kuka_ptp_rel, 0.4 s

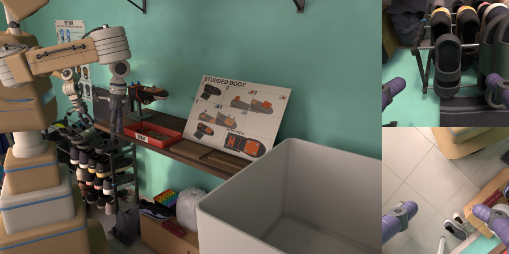R joints 108 36 -99 123 -84 18 112, 303 -235 873, -13 -1 -99, 43 90 -6, 60, tips 0 -39 146, 0 38 147. L joints 3 72 -31 125 -61 -48 51, 272 427 687, 30 13 -95, -40 92 0, 89, tips 0 53 146, 0 -52 147. Torso joints 419. Base. Camera 128 -1253 1269, 39 85 -35, 91 -42 0

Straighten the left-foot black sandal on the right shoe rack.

R: GRIP(59.6)
L: PTP_REL {A1 0.18, A2 1.73, A3 0.39, A4 3.51, A5 -2.84, A6 0.82, A7 4.63}
L: GRIP(88.3)
